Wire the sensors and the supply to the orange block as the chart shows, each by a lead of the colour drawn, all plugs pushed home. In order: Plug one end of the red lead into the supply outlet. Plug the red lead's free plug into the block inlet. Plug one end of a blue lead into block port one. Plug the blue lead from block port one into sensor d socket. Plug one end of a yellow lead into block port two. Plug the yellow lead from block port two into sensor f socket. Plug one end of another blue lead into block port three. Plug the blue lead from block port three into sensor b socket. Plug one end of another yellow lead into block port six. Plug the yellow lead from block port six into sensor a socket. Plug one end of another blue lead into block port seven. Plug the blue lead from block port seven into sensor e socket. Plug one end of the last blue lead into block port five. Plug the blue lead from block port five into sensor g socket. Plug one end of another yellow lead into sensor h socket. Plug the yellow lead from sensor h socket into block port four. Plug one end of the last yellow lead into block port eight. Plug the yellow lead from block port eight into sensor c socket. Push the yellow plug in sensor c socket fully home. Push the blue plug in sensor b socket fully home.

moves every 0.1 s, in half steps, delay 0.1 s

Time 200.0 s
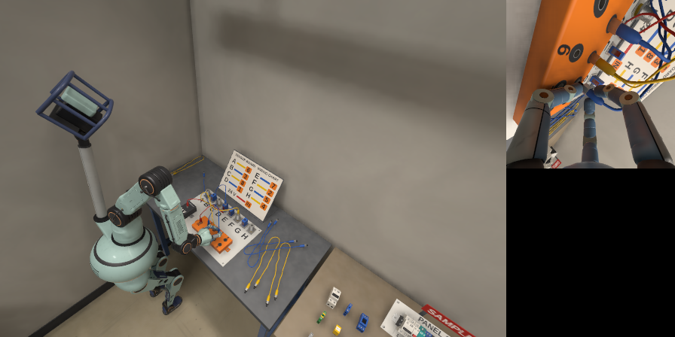C539 R476776444558548566530412538017t500478647i513507647m488505646e417665426

R508506501
R508508501t500499500
R508510501
R506510501t500497499
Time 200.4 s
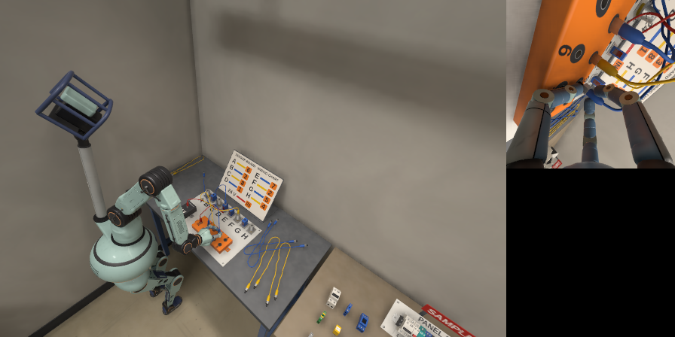C539 R476777444558549565531413538017t500479647i513507647m488505646e417665426

Rt500495500
Rt500493500
hold
R504510501
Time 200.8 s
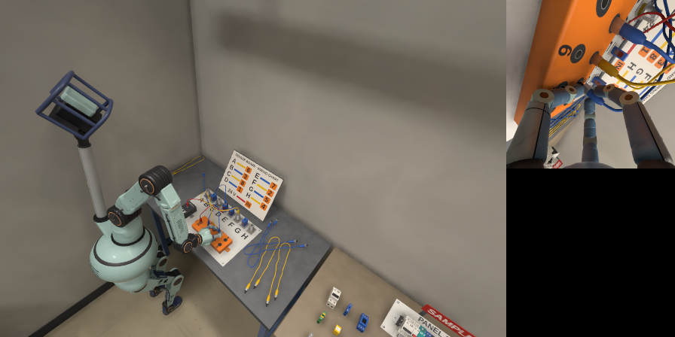C539 R477777444558550564532414539016t500479645i513508647m488505646e417665427

hold
R504510501
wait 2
R504502501
R504494501507498495500
R500496500510498492500t500500502
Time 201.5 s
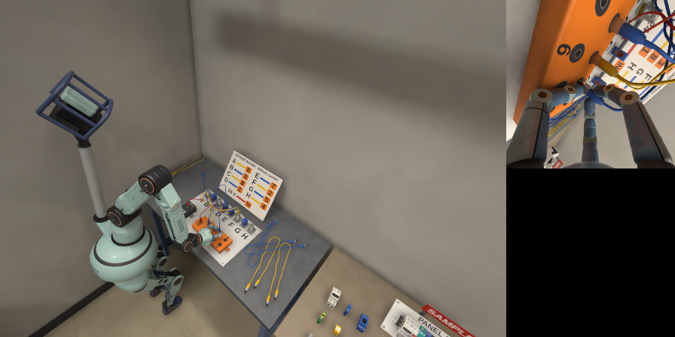C539 R477776444558550565532414539019t500476645i513508647m488505646e417665427

R498500500512498488500t500504502
R500502500510500492500t500508502
R502504500t500508500
R502506502
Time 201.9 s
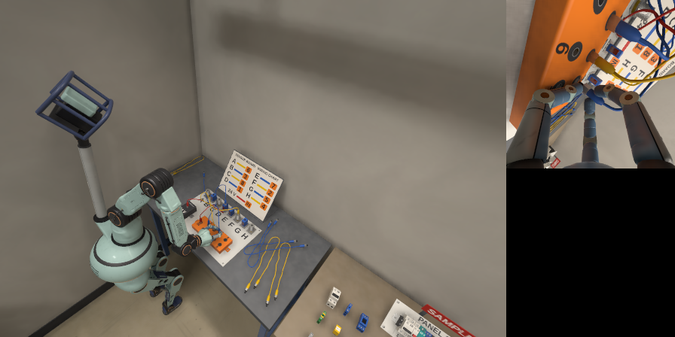C539 R477776444560544567527410534016t500480648i513508647m488505646e419667424

R500506500t500501497
R500508500
R500510500t500488499
Rt500484499
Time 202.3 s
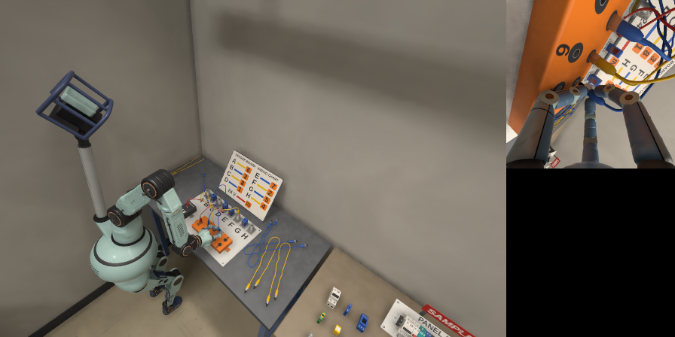C539 R477776444560543567527410534013t500485646i513508647m489506646e419667424

R498514498
Rt500481501
Rt500476503
Rt500472504
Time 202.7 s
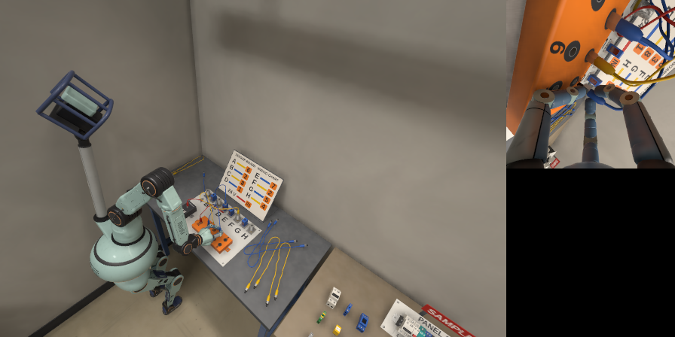C539 R477776445559545567528411536015t500482643i513508647m488506646e418666425

hold
hold
hold
hold
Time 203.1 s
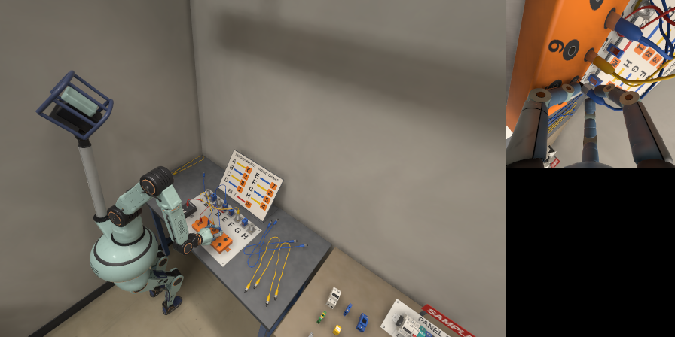C539 R478775445559546566528411536020t500474647i513508647m489505646e418666426

R495508493
R493496493
R490500490511500498500
R488508490512500500500t500519499
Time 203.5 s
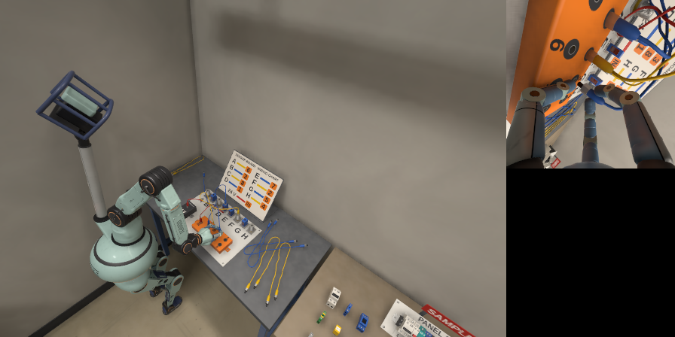C539 R477774444559545567528411535027t500463647i513508647m489505646e417666425

R491510494508498501500m509498496
R496510499t500516499
R500506500
R500506500
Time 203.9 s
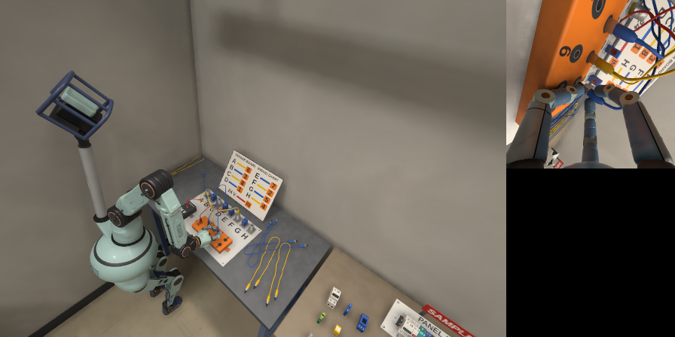C539 R475776443558543569529410532015t500482646i513508647m489505646e419668423

R500506498
R500508500
R500508500
R500508500
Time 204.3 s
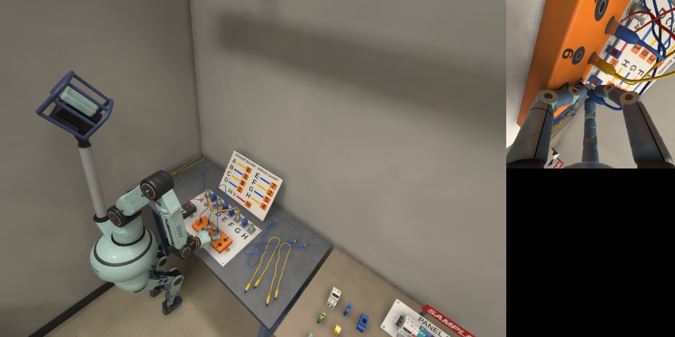C539 R475777443558543569529410532013t500484646i513508647m489506646e419668422

Rm508498496
R502508500t500497500i491498496
hold
hold
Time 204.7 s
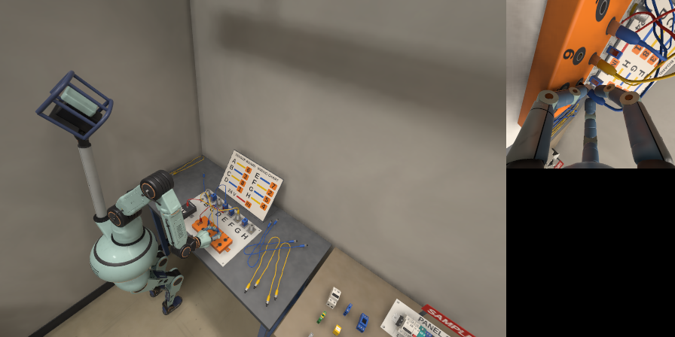C539 R475777443558544569530410533013t500485646i513508647m489506646e419668423

R500508500
hold
hold
R500500500
R502494500
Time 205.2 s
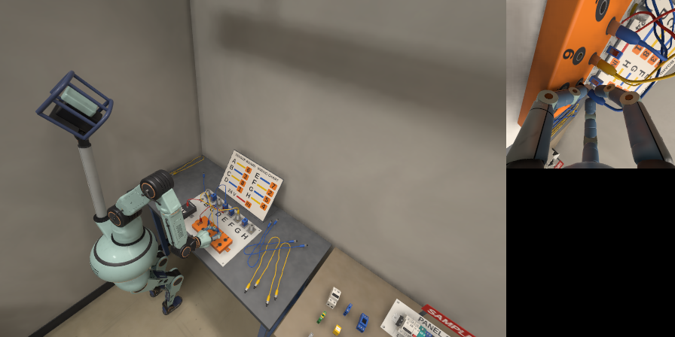C539 R475777443558544568530410533014t500484646i513508647m489506645e419667423

R504494503499500506500
R505494505495502513500
R503498505496500509500
R502502502
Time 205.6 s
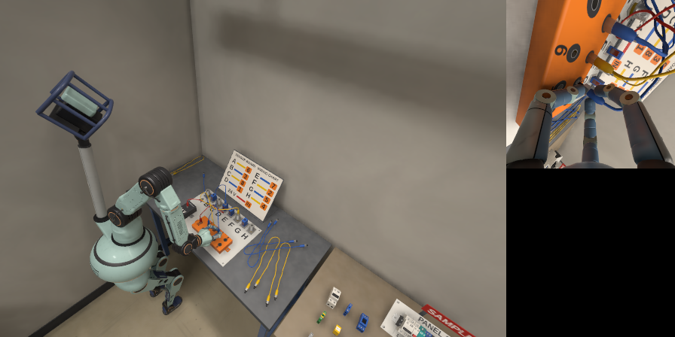C539 R476776443556549567535413534015t500482646i513508647m489505645e417665425

R500506500
R500506500
R500506500
R500506500
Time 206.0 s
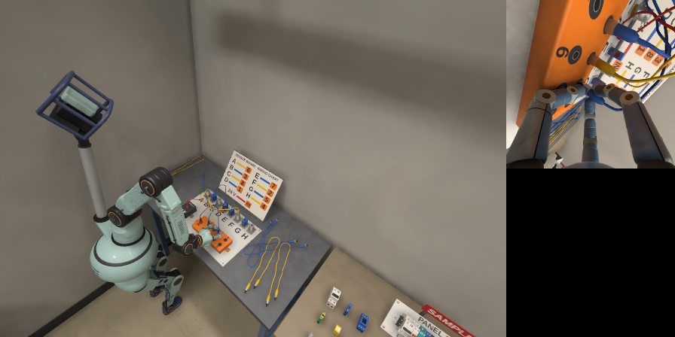C539 R476777443555549568535413535015t500482646i513508647m489505645e418666425

R500506500
R500508500
hold
R500506500500500500500
hold
Rt500498501
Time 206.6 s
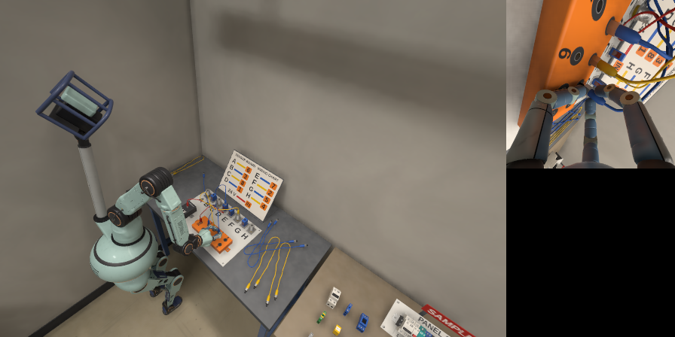C539 R476777443555550567536413535014t500483645i513508647m489506645e418666425

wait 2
R500498500
R500492500500500500500
R502490502495500505500
R503490505488500510500
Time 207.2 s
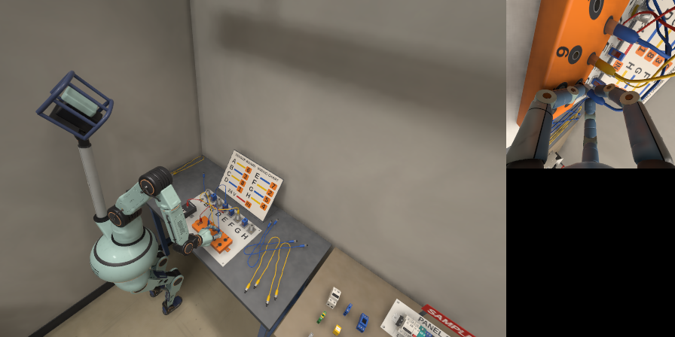C539 R476776443554552566537415537015t500482646i513508647m489505645e416664427

R505490505486500512500
R505492505486500512500
hold
R502498500497502504500
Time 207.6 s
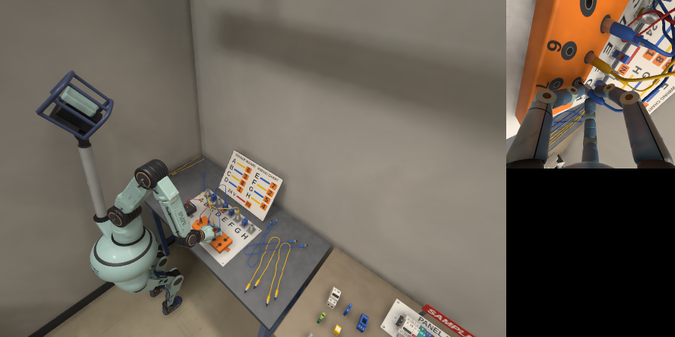C539 R477775444550561561543421544015t500482646i513508647m489505645e412660432

hold
hold
hold
R500502500498498498500
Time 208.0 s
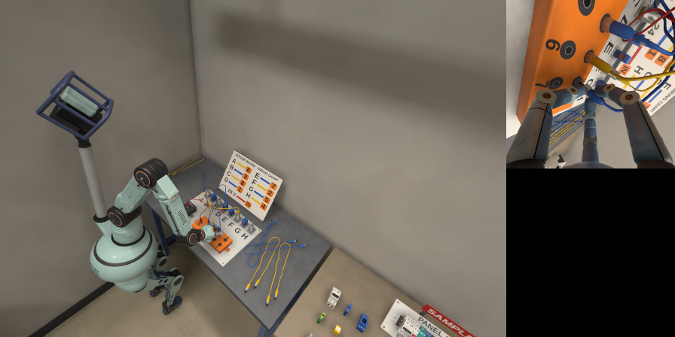C539 R477775444550562561544422544015t500482646i513508647m489505645e411660432

R502504500
R502506500498500500500
R500506500
R502506500
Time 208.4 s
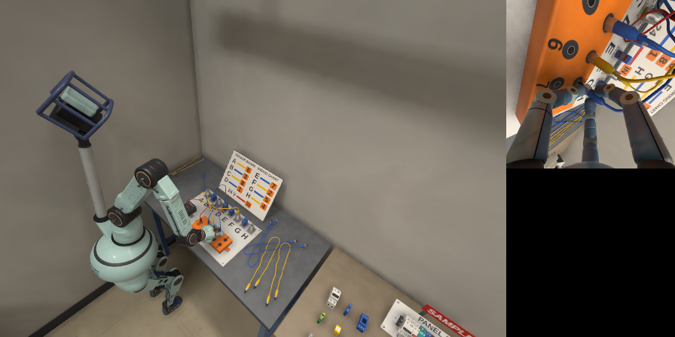C539 R477776444550562560543422545015t500482646i513508647m489505645e412660432

R504506501
R506506501
R504506501
R502506500
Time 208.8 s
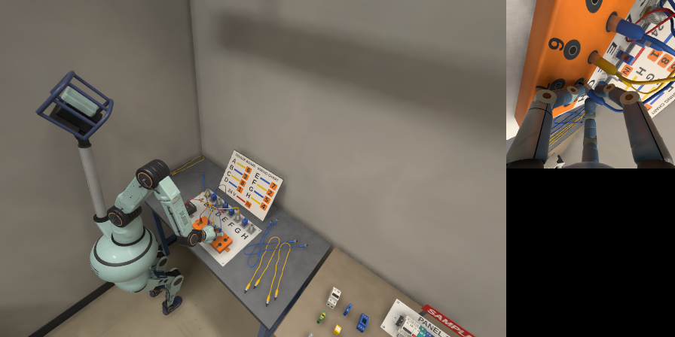C539 R478777445550562560543422545015t500482646i513508647m489505645e413661432

R500506500
hold
hold
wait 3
R496504497495500503500
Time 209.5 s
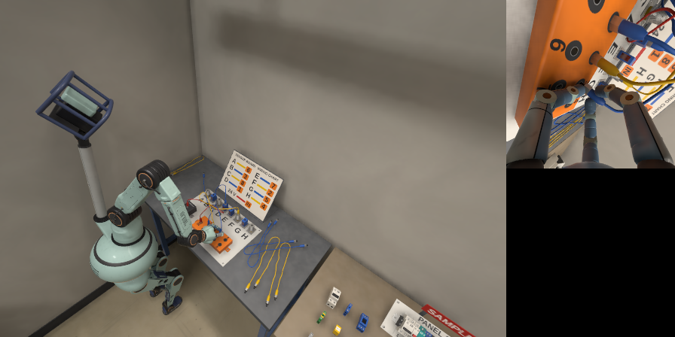C539 R478777444550562560543422545015t500482646i513509647m489506645e414662431

R495506495493500507500
R494510497493500507500
R496510497495500505500
hold
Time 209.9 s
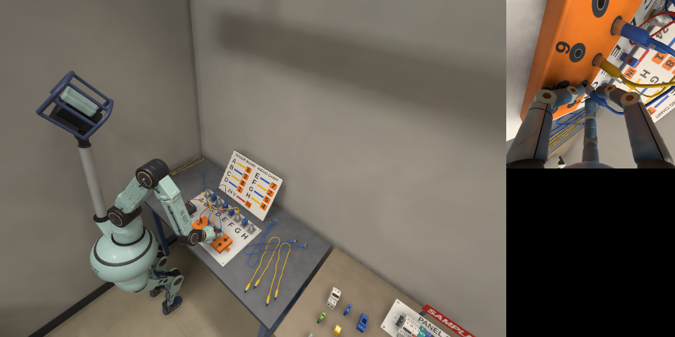C539 R477779444548566557545425549015t500482646i513510647m489506645e413661432

R498504500498500502500
hold
hold
hold
